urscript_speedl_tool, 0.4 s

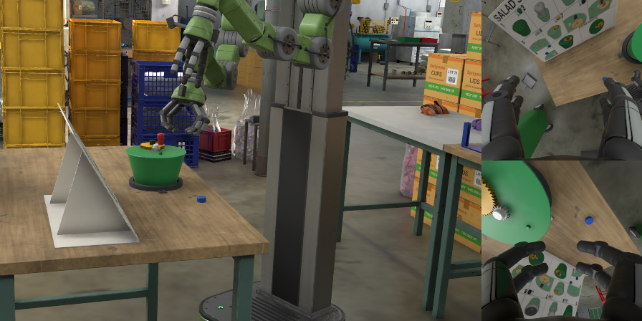R -153 393 1938, -15 95 -28, 89 1 -45, 43, tips 19 -30 132, 18 29 131, -18 29 131, -18 -29 130. L -127 202 1726, -23 94 -25, 11 28 95, 126, tips 18 74 147, 18 -74 147, -18 -74 147, -18 74 147. Base. Camera 572, 1 23 97, 100 -5 0

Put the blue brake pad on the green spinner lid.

speedl(in_tool([-0.026, 0.148, 0.167, -0.16, -0.02, -0.47]), a=5) # right
rq_move(170) # right
set_thumb([0.000, 0.002, -0.003]) # right
set_index([0.000, 0.000, 0.000]) # right
set_middle([0.000, 0.000, 0.000]) # right
set_ring([0.000, 0.000, 0.000]) # right
speedl(in_tool([-0.001, 0.000, -0.001, 0.00, 0.00, 0.00]), a=5) # left
rq_move(0) # left
set_thumb([0.000, 0.000, 0.000]) # left
set_index([0.000, 0.000, 0.000]) # left
set_middle([0.000, 0.000, 0.000]) # left
set_ring([0.000, 0.000, 0.000]) # left
set_base([0.000, 0.000, 0.000])
